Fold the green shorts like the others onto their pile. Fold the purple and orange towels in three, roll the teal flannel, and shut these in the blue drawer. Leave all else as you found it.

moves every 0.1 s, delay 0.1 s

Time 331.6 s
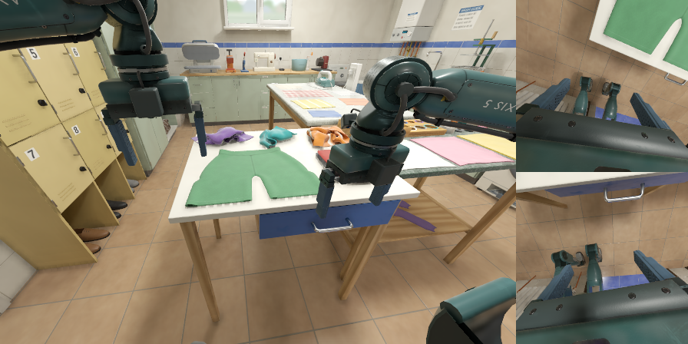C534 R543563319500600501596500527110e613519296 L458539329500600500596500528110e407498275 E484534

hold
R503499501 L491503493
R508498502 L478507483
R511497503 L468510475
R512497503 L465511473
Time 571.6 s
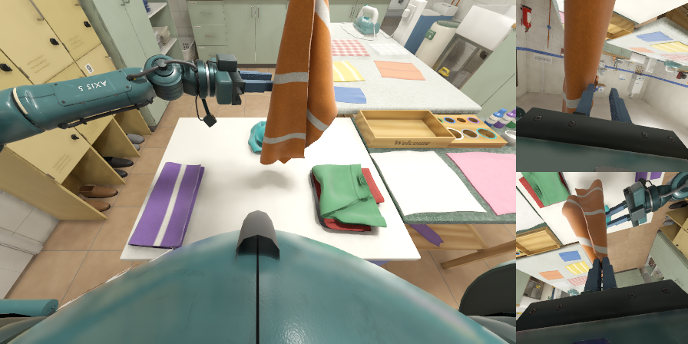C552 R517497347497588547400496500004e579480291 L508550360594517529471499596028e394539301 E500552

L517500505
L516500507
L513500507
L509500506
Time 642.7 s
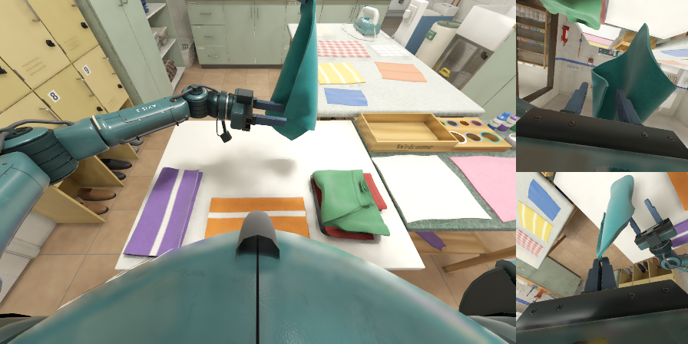C552 R521517372494590544447535423004e578493303 L517571358599517500500500600049e407555307 E500552

L513503499
L509503499e505498503
L505501499
hold
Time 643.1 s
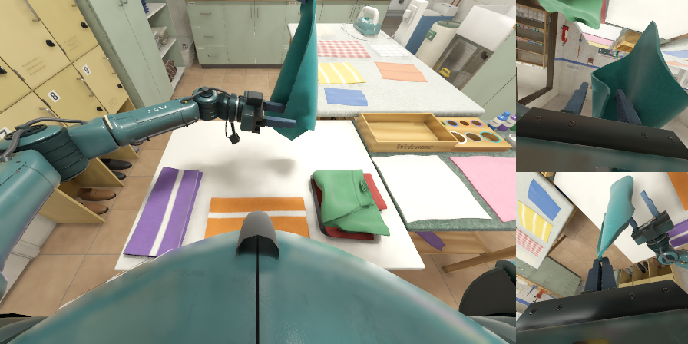C552 R521517372494590544447535423004e578493303 L522572357599517500500500600049e411555308 E500552

hold
L500500500
hold
hold
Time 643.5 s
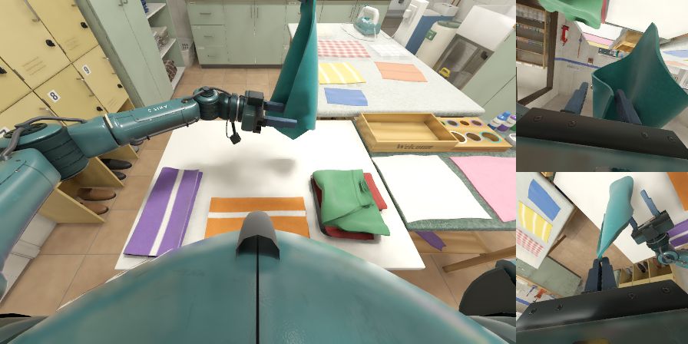C552 R521517372494590544447535423004e578493303 L522572357599517500500500600049e411554309 E500552

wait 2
L500500500500500500460
L500500500500500500460
L500500500500500500460
L500500500500500500460
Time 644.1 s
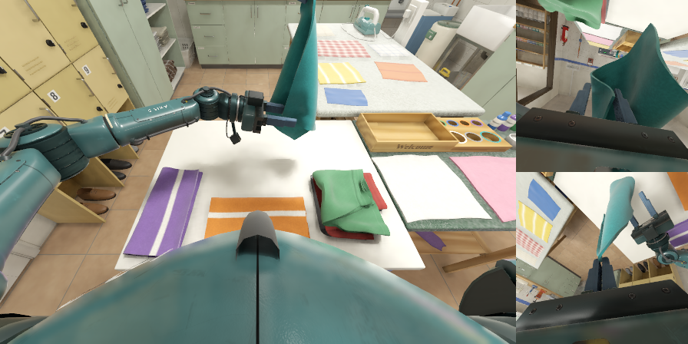C552 R521517372494590544447535423004e578493303 L522572357599517500500500600035e411555309 E500552

hold
hold
hold
hold
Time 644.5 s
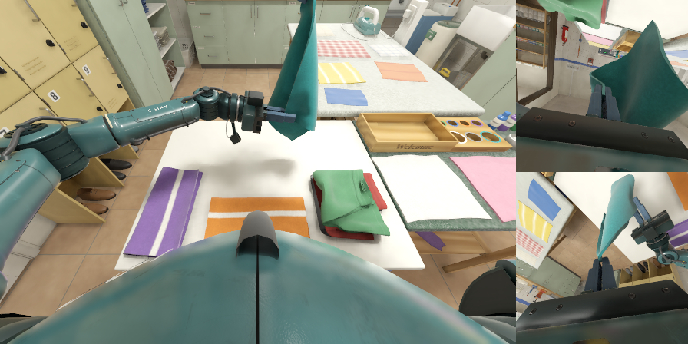C552 R521517372494590544447535423004e578493303 L522572357599517500500500600003e411555309 E500552

hold
hold
hold
hold
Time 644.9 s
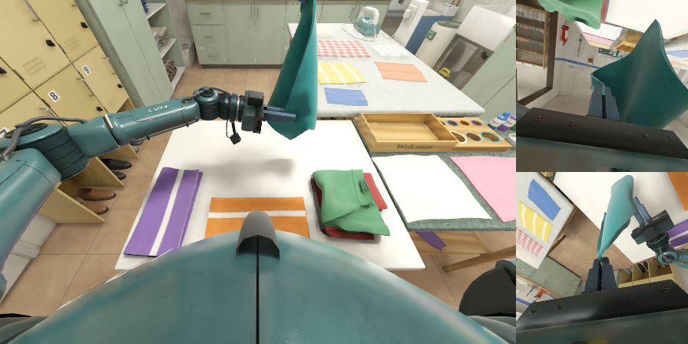C552 R521517372494590544447535423004e578493303 L522572357599517500500500600003e411555309 E500552

hold
hold
hold
hold
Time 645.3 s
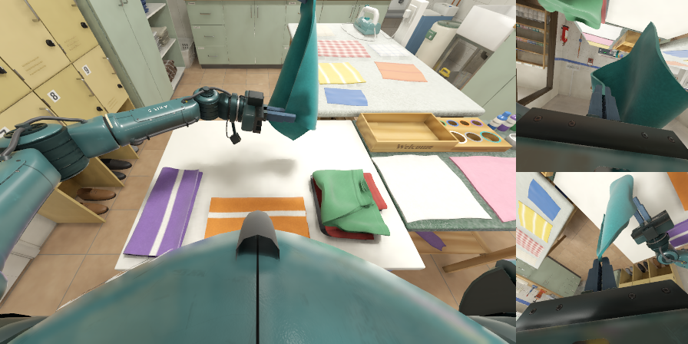C552 R521517372494590544447535423004e578493303 L522572357599517500500500600003e411555309 E500552

hold
hold
hold
hold
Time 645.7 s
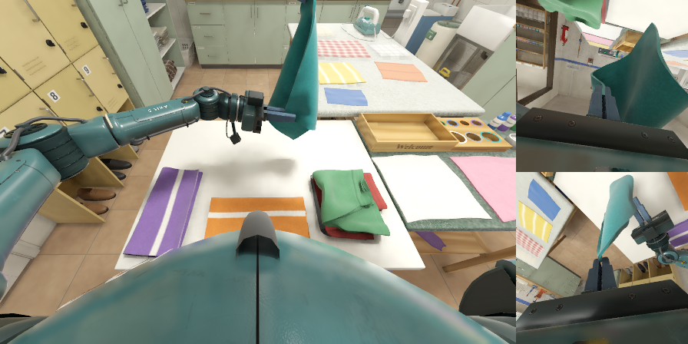C552 R521517372494590544447535423004e578493303 L522572357599517500500500600003e411555309 E500552

hold
hold
hold
hold
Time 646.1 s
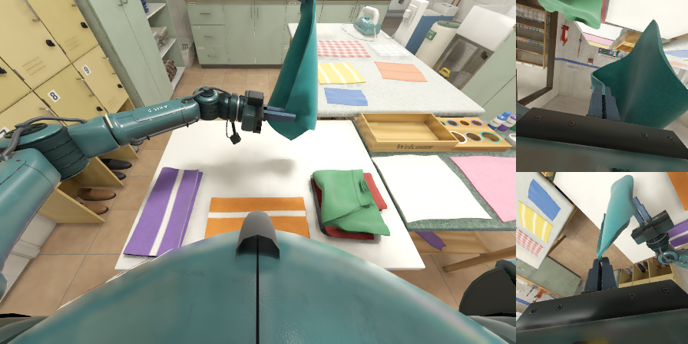C552 R521517372494590544447535423004e578493303 L522572357599517500500500600003e411555309 E500552

hold
hold
hold
hold
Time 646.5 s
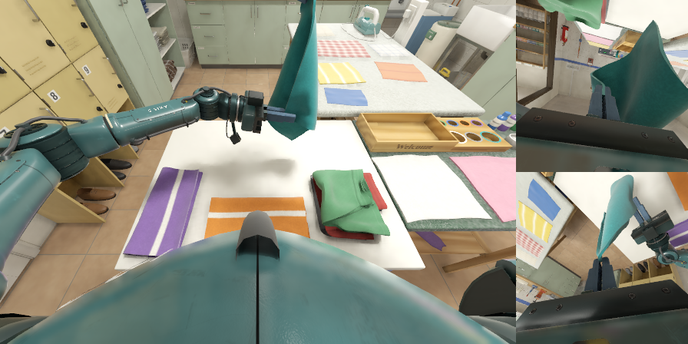C552 R521517372494590544447535423004e578493303 L522572357599517500500500600003e411555309 E500552

hold
hold
hold
hold
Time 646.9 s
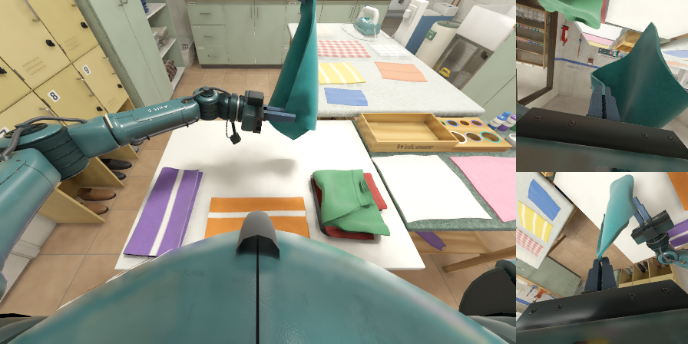C552 R521517372494590544447535423004e578493303 L522572357599517500500500600003e411555309 E500552

hold
hold
hold
hold
hold
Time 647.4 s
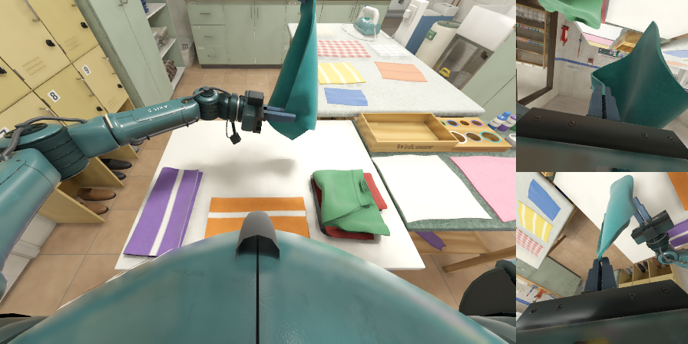C552 R521517372494590544447535423004e578493303 L522572357599517500500500600003e411555309 E500552

hold
hold
hold
hold
R501500501499502501500 L498500501501500501500
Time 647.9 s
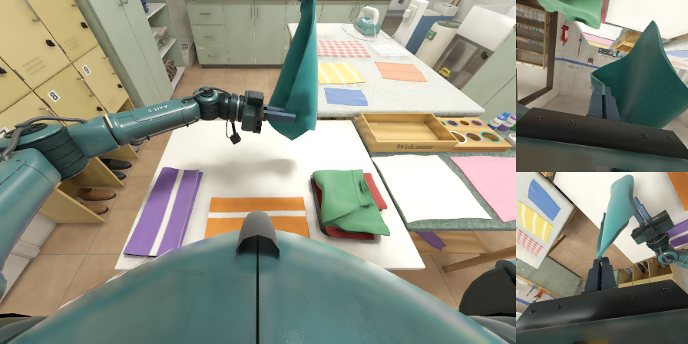C552 R521517372494590544447535423004e578493303 L522572357599517500500500600003e411555309 E500552

R501501502499505503500 L495500502501500502500
R502502503499508504500 L491499504501499504500
R503502504499510505500 L489499505502499506500
R504502505499512507500 L488498505503500507500
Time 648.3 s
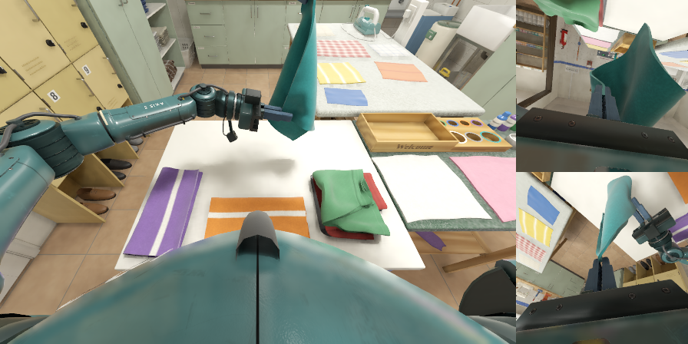C552 R522517372494590543439531427004e578493303 L520571358598521501499499600003e410553309 E500552

R504503505499513508500 L486498506503500507500
R505504505498514508500 L486498507502500508500
R504504505498514507500 L486499507502500508500
R504504505498514507500 L486498507503499508500
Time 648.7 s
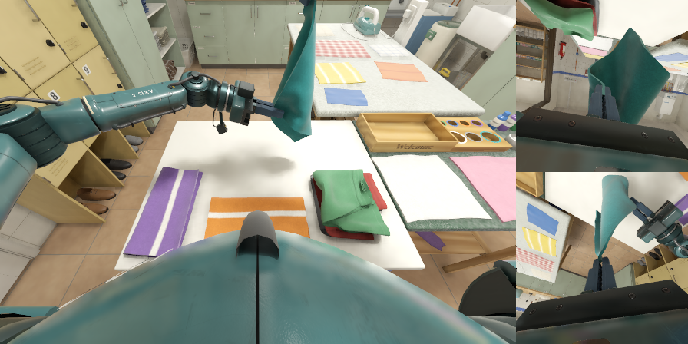C552 R524519375492590543423522440004e579495303 L514570361595531502500495600003e407546309 E500552

R504504505499514508500 L486498506503499507500
R503504505499514508500 L487497506503500507500
R503504505498514508500 L487498507502500508500
R502505505498513507500 L487497507502499508500
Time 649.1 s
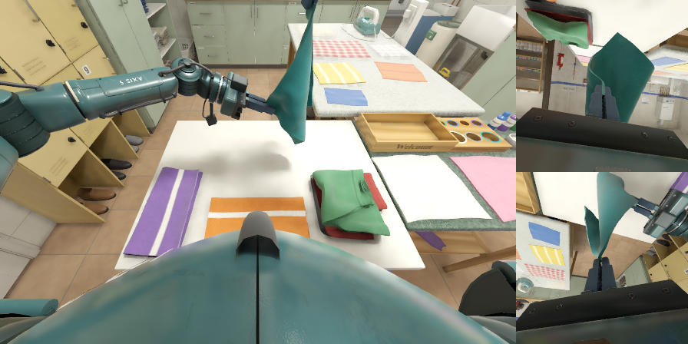C552 R525520377491590543411512456004e580496304 L508570364591541504500491600003e405540309 E500552

R502505505498513507500 L487497507503499508500
R503505504498514507500 L488497507503499507500
R503505504498514508500 L488497507503499507500
R502505505498514508500 L488497507502499508500
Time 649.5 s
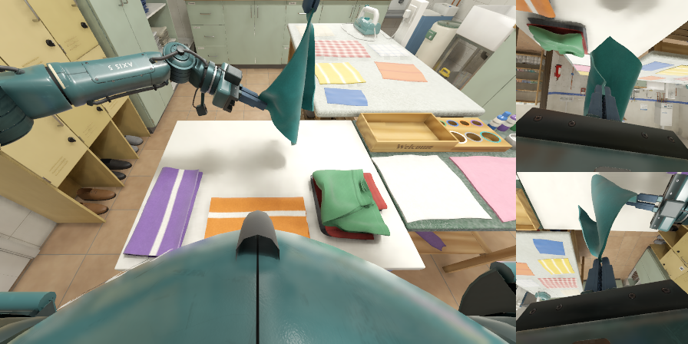C552 R526523379489590542403501474004e580497304 L503568367586550507499488599003e405534308 E500552

R502506505498514507500 L488496507503499508500
R502506504498514507500 L488496507503499508500
R502506504498514507500 L487496507503499507500
R502506505498514508500 L488495507502499507500
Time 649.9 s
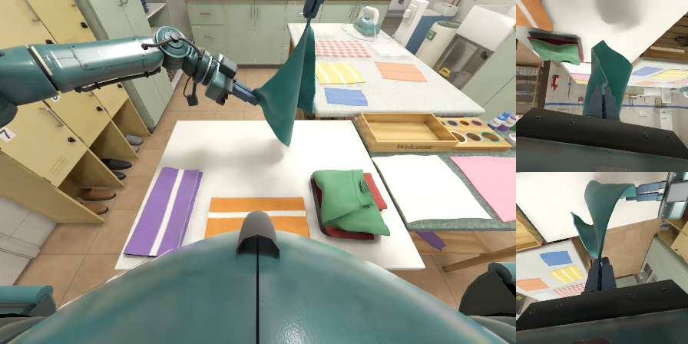C552 R527525380488590542401489494004e581499305 L498567370580559510499484599003e404528308 E500552

R502507505497514508500 L488495507502499508500e502484499
R502507504497514507500 L489495508503499508500e503483499
R501506504498513507495 L489495508503499508500
R500507504498513507500 L489496507503498507500
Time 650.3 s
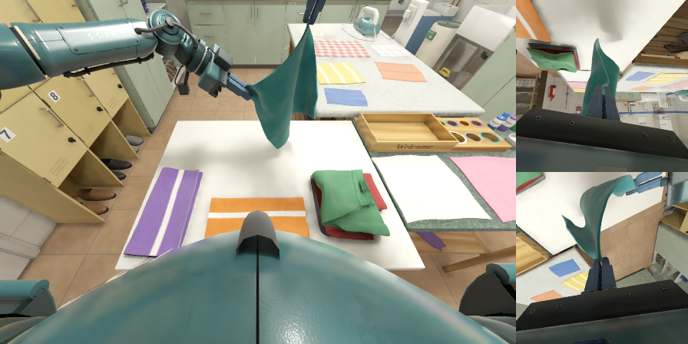C552 R528528382486590541403479515003e581500306 L493565373573567513500480598003e405522308 E500552

R500507504497514508500 L489495507503498507500
R500507504497514507500 L489495507503498507500
R500507504497514507500 L489494508502498508500
R500507504497514507500 L490495507502498508500
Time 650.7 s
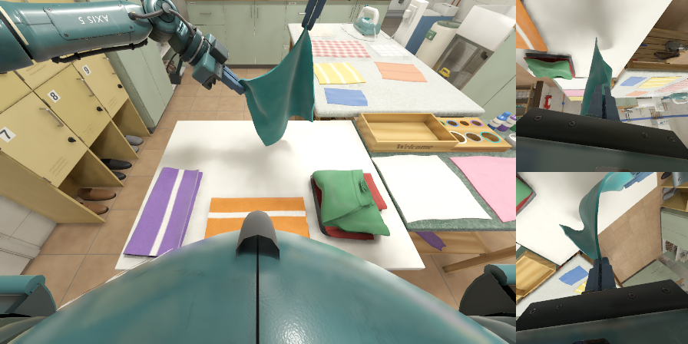C552 R528531384485590541411470534003e581502306 L488563376565574518499477597003e406517307 E500552

R501507505497514508500 L490494508503498507500
R501508504497514507500 L489495508503498507500
R500508504497514507500 L489494508503498507500
R499508504497514507500 L490494507502498508500
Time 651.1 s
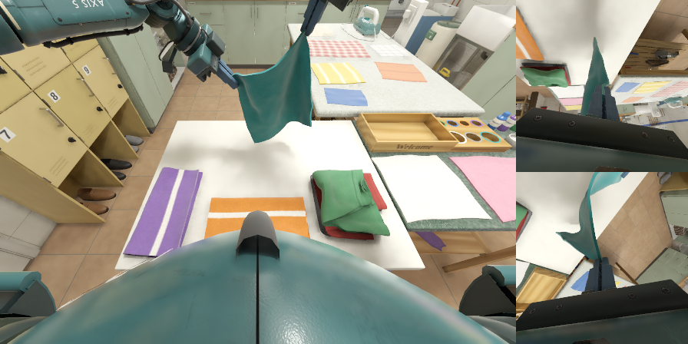C552 R528534386483590540424463553003e581503307 L483560379556579522499473596003e407513307 E500552

R500508504497514508500 L491493507502498508500
R500508504497514507500 L491494508503498507500
R500508504497514507500 L491493508503498507500
R499509504497514507500 L490494508503498507500
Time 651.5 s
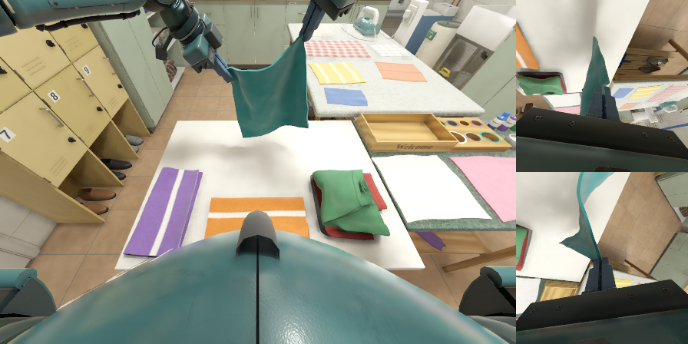C552 R528538387482590540440458568003e581505308 L479558382547584527500470595003e410509306 E500552

R499509504497514507500 L491493508503498507500
R499509504496514507500 L492493508502497507500
R498508503496514507500 L492493508502497507500
R498509504496514507500 L492493508503497507500
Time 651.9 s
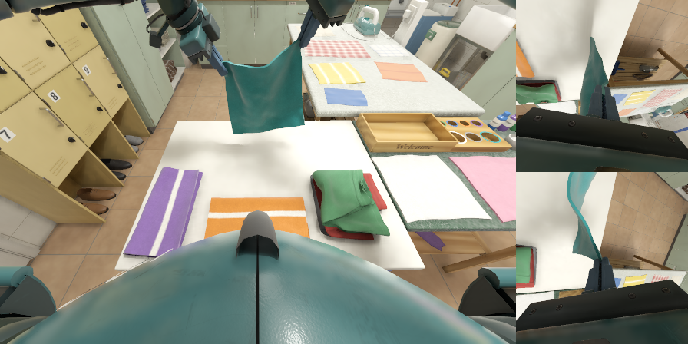C552 R527541389480590539460457581003e581507309 L476555385537588531499467594003e413505306 E500552

R498509504497514507500 L492493508503498507500
R498510504497514507500 L492492508503498507500
R498509503496513507500 L492492508503497507500
R497508503496512506500 L493492508502497507500
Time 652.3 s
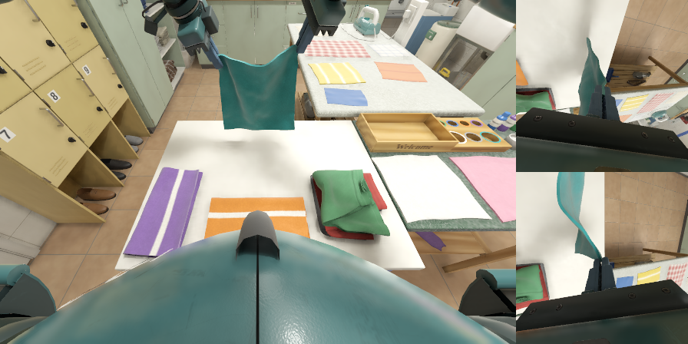C552 R527545391479590539481458589003e580509310 L472552389527590535500463593003e416502306 E500552

R497508503497511506500 L494493507502498506500
R498507502498509504500 L495495505502498505500
R499505501499507503500 L497497503502499503500
R499501501499504502500 L499498502
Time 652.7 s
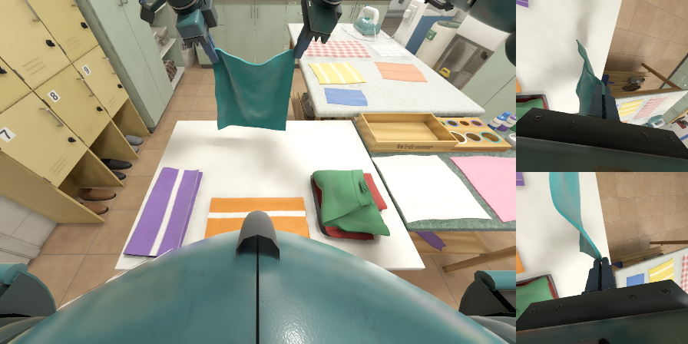C552 R526548392478590538497461592003e580510310 L470549391519590538500461592003e420500306 E500552

R500501501
hold
hold
hold
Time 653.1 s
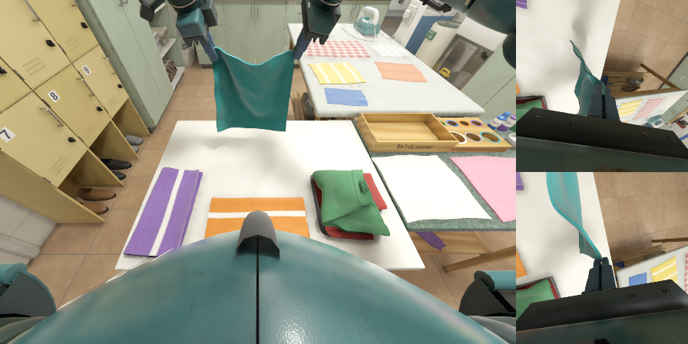C552 R525549392478590538500461592003e580511311 L470549392518590539500460592003e420500306 E500552

hold
hold
hold
hold
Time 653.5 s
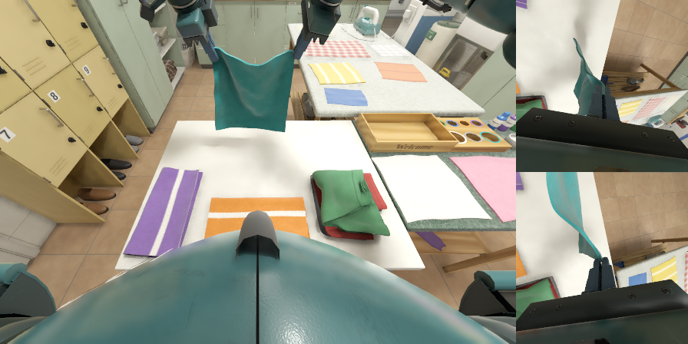C552 R525549392478590538500461592003e580511311 L470549391518590539500460592003e420500306 E500552

hold
hold
hold
hold
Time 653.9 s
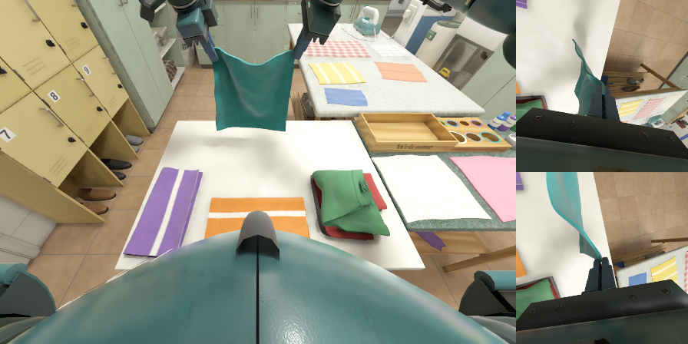C552 R525549392478590538500461592003e580511311 L470549391518590539500460592003e420500306 E500552

hold
hold
L500500501
R500504504501500500500 L500504505
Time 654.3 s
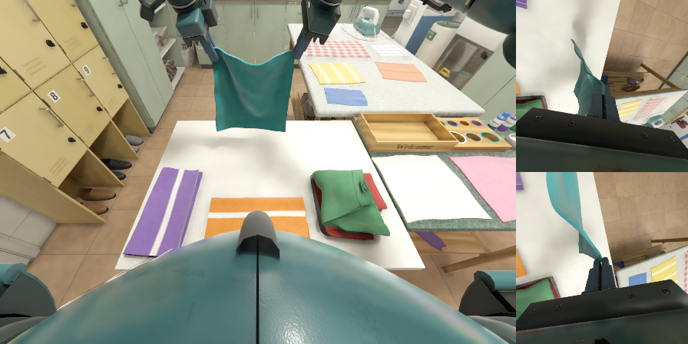C552 R525549392478590538500461592003e580511311 L470549392518590539500460592003e420500306 E500552

R500509509 L500510509501500501500
R500516514502500499500 L500516514502499501500
R501520516503501499500 L499519516503499501500e509508506
R501523514504501499500 L499523515504499501500
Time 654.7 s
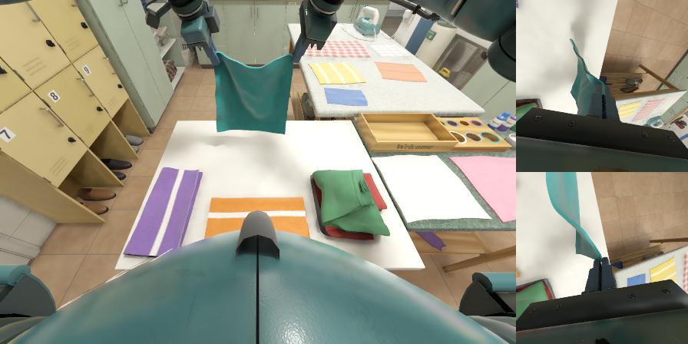C552 R525553396479589540499459591003e578513312 L470554396517590540500459591003e422502308 E500552

R501524512504501499500 L499523512504499501500
R501523509504500499500 L500524509504500501500
R501523506504500500500 L499523506504500501500
R502523501504501500500e508504499 L499523501
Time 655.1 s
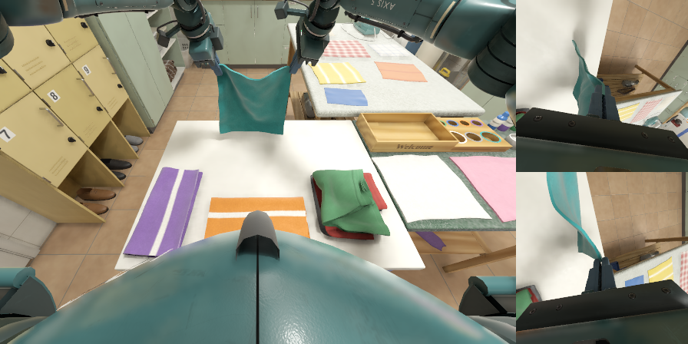C552 R526563400480587545499454589003e577517313 L469563400516588545500454589003e424506310 E500552

R501522497e508503498 L499522496502499501500
R501520489e512504497 L499521488
R502521482 L498520482
R502520478 L498518478e481502495
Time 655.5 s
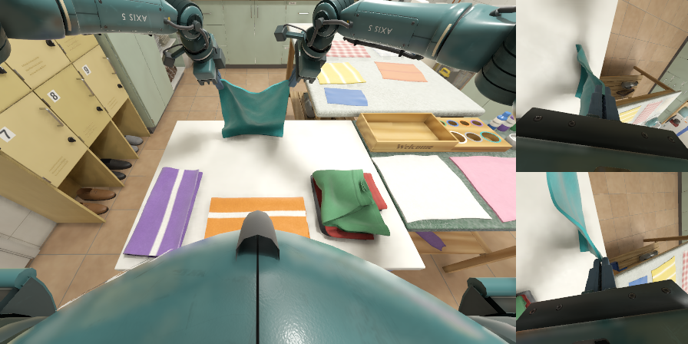C552 R526572398480586547500452588003e581520313 L469572398514587547500452588003e422508310 E500552

R501519477500499499500 L499518477
R501519478499498499500 L499520478499500499500e485504496
R501519480499497500500 L500519479e487505497
R501519480499497500500 L500519479499500500500e488507498
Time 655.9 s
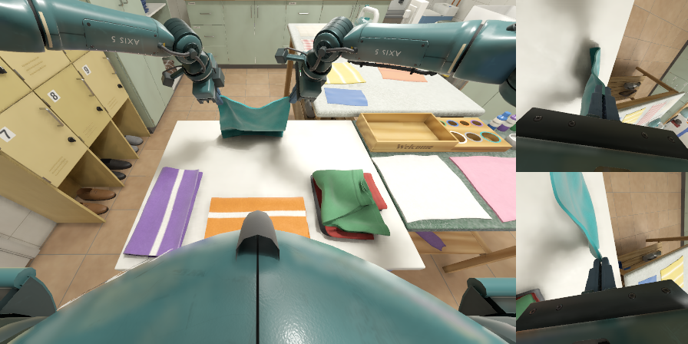C552 R527580388480586546498452588003e588521310 L469580388515587547500453588003e415508308 E500552

R500519480499497500500 L500518479499500500500e488508498
R500519479498497500500 L500519479498500500500e488510498
R500519479498496500500 L500519479e490508498
R501519479499496500500 L500518479
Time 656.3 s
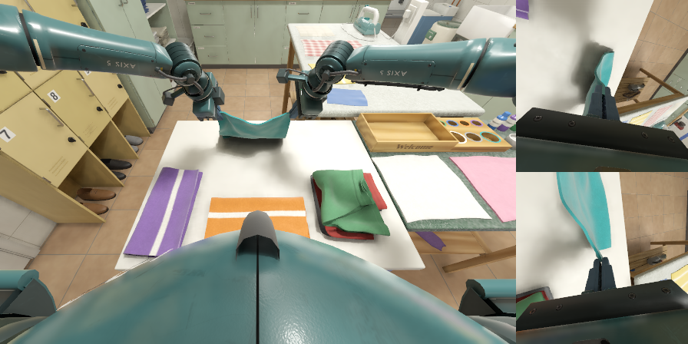C552 R526588379477587544494454589003e593523308 L469588380515588545500455589003e410512307 E500552

R501519479499497500500 L500518478499500500500
R501518479499497500500 L500517478e493508499
R500518479499497500500 L499518478498500500500e489513498
R500518479499497499500 L499518479e490512498
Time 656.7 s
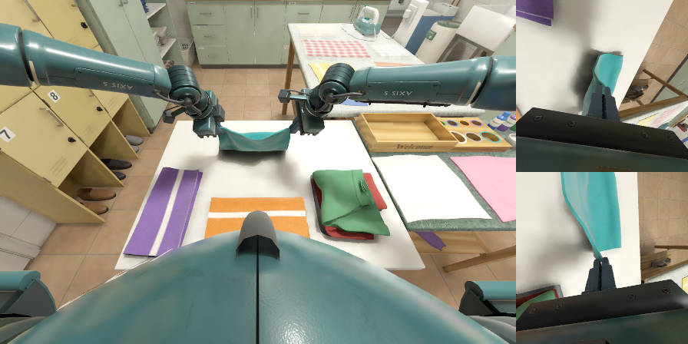C552 R527596371475587541489455589003e597525306 L469596370515589544500456590003e407514306 E500552

R500518478499496499500 L500517479499500500500
R500518478498496500500 L500517478
R500518478498497500500 L500518477498500500500
R500518478498497499500 L500518477e494512499
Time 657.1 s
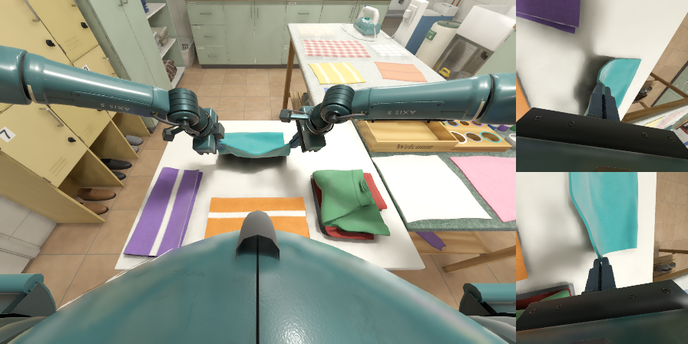C552 R526603361473588538485457589003e600528304 L469603361515589543500457590003e403518306 E500552

R501518478499497499500 L500518478498500500500e491517498
R501518478499497500500 L500517478e492517498
R500518477498497500500 L500517478499500500500
R500516477498496500500 L500516477498500500500
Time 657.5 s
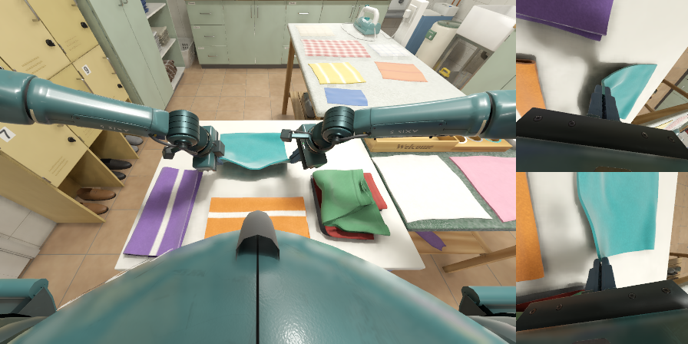C552 R526610352472589536481459589003e603531303 L469610352515590540500459591003e400523305 E500552

R500516477498496499500e505506497 L500516477
R500515477499497499500e504504498 L500514476498500500500
R500514476499497499500e505511495 L499514476
R500513476498496500500e509517492 L499512477499500500500
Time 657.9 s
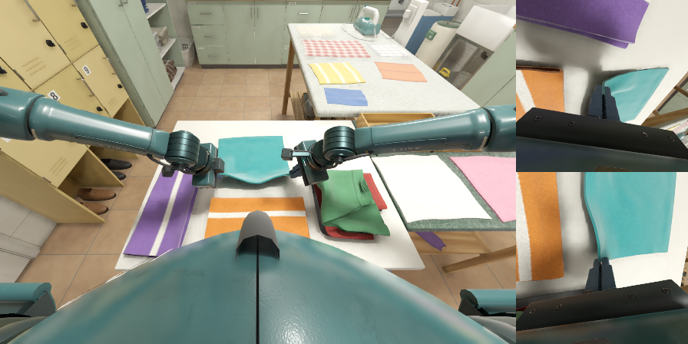C552 R526617342471590532477461589003e604534301 L469617342515591538500462592003e399527304 E500552

R500511479498496500500 L500510479499500500500
R500507484 L500507484498500501500
R501506488499498499500 L500506488
R500503494 L500503493
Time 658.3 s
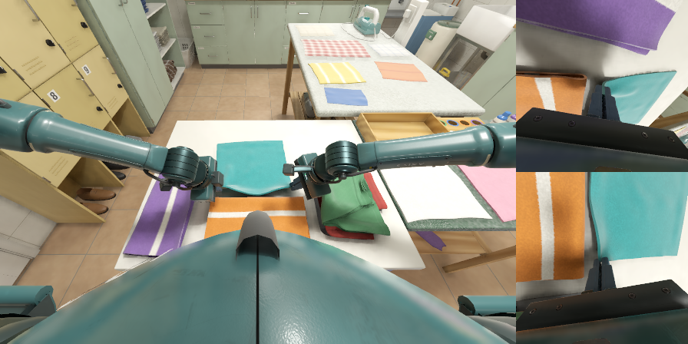C552 R526620334470591530473462589003e607539299 L469620335515592536500463593003e397531304 E500552

R500501498
hold
R500500500
hold
R500500500500500500518 L500500500500500500517
hold
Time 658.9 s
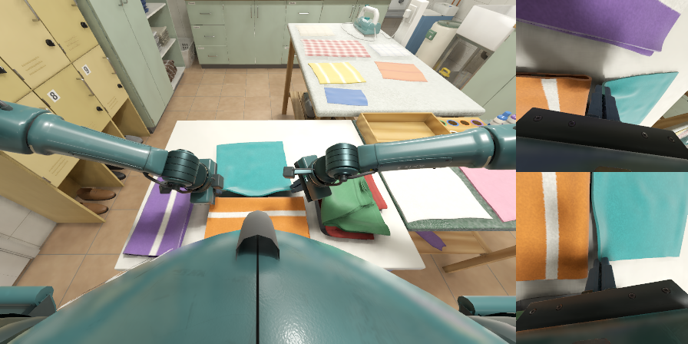C552 R526621333470591529472463588003e608539298 L469621333514592536500464593003e397531304 E500552

hold
hold
hold
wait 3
R502492499 L499492500
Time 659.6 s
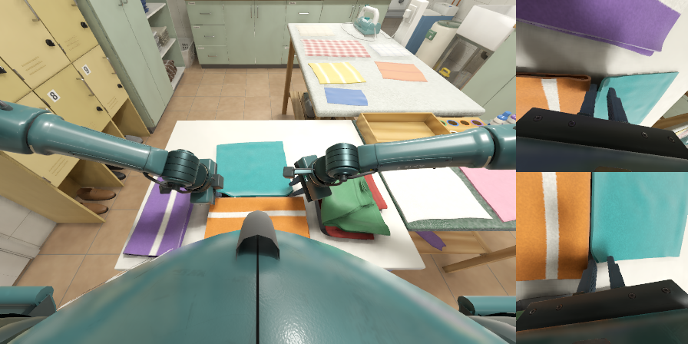C552 R526621333470591529472463588021e608539298 L469621333514592536500464593020e397531304 E500552

R504483499 L497483499501500499500
R506476499501499500500 L494476499501501500500
R506474499501496498500e507482494 L493475499500503501500e491480491
R505474502502491496500e502478497 L493476502500505502500
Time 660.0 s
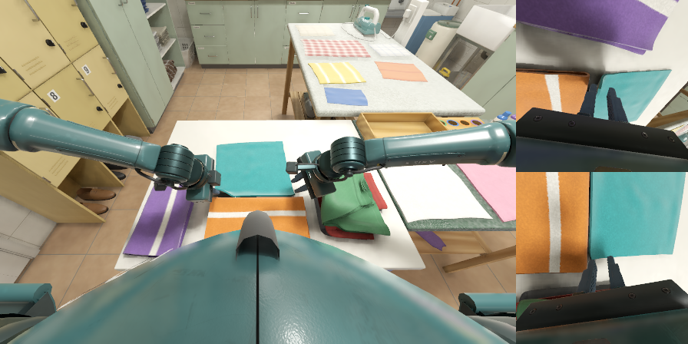C552 R528615333470591529471462588021e610537296 L467615333515592537500463593020e394528301 E500552

R504476504503486493500 L492480504500507503500e492487491
R504479506504484492500 L492483507500508504500e492495492
R503481508504483492500 L492484510500508504500e493494493
R503484511504484492500 L493487511500508504500
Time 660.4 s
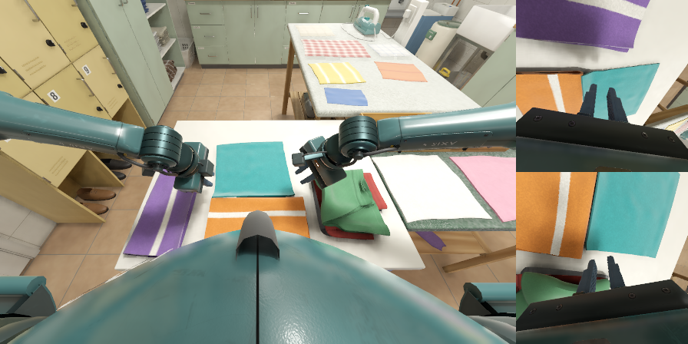C552 R530605334473592528453462580021e610528296 L464606334515592535510463592020e391522298 E500552

R503486512504484492500 L494489511500508504500
R501488511504483492500 L494491511499508504500
R501491510504484492500 L495493510499508504500
R501495506503490495500 L497496507500505502500
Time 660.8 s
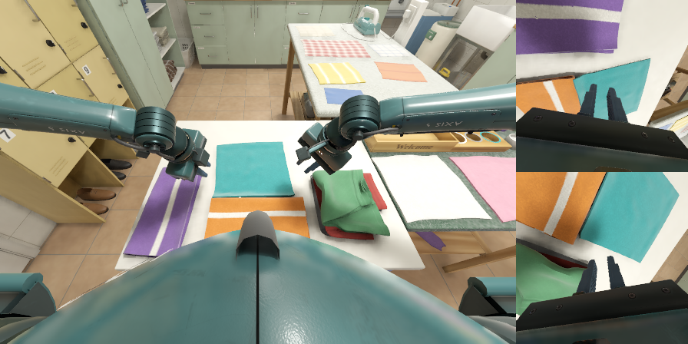C552 R531599339477593528432464564021e608523297 L461602339513593533523464591020e390519296 E500552

hold
hold
hold
R500499504501493497535 L499499503500503501535
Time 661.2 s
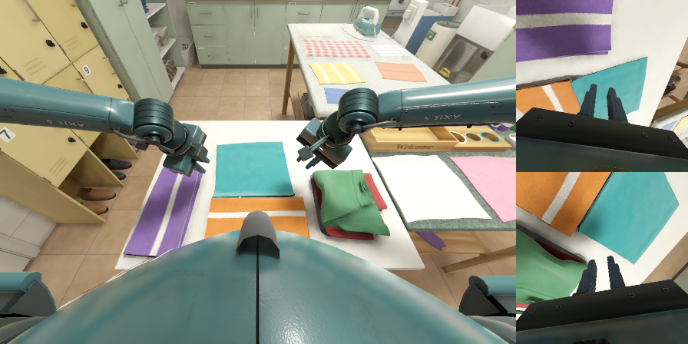C552 R531598340479593529425466556021e608522297 L461600341513594533528465589020e390518296 E500552

R500497507502486494500 L498498507500505503500
R500497509503483494500 L497497509500506503500
R500498508503483494500 L497497508500506502500
R500498507503482495500e494494503 L497497508500505502500
